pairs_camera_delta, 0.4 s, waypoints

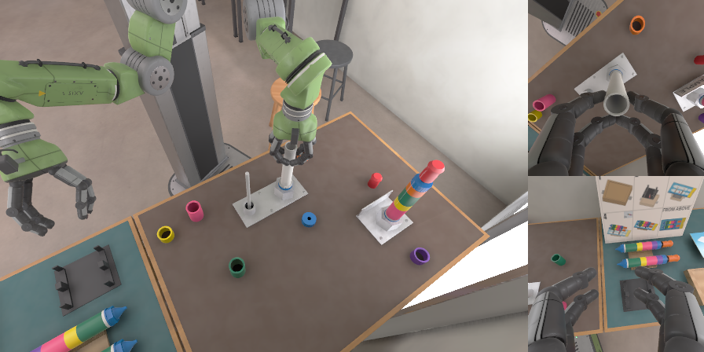R -380 79 526, 29 91 29, -89 37 -26, 53, tips 18 -35 146, 18 35 146, -18 35 146, -18 -35 147. L 65 -48 684, -1 55 83, 100 8 -4, 24, tips 19 20 146, 18 -20 146, -18 -7 142, -18 7 142. Camera 747, 1 -55 -83

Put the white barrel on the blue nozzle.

R: position x=+0 y=+1 z=+0 grip=+1 thumb thumb_x=+0 thumb_y=+0 thumb_z=+0 index index_x=+0 index_y=+1 index_z=+0 middle middle_x=+0 middle_y=+1 middle_z=+0 ring ring_x=+0 ring_y=+0 ring_z=+0 | L: position x=-14 y=-6 z=+6 rotation rx=-0.5 ry=+29.0 rz=+43.8 grip=-15 thumb thumb_x=+0 thumb_y=-11 thumb_z=-4 index index_x=+0 index_y=+17 index_z=-6 middle middle_x=+0 middle_y=+3 middle_z=-1 ring ring_x=+0 ring_y=-3 ring_z=-1
